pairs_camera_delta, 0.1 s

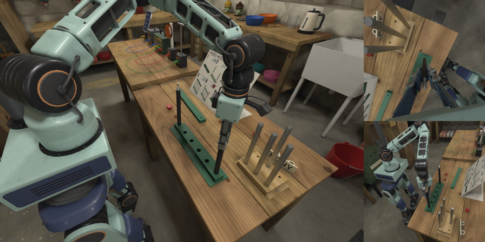R 135 65 541, 1 76 65, -44 59 -68, 19. Base. Camera 621, -1 -76 -65

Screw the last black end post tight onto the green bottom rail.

position x=+0 y=-2 z=-2 grip=+15 | base forward=+0 left=+0 turn_left=+0.0
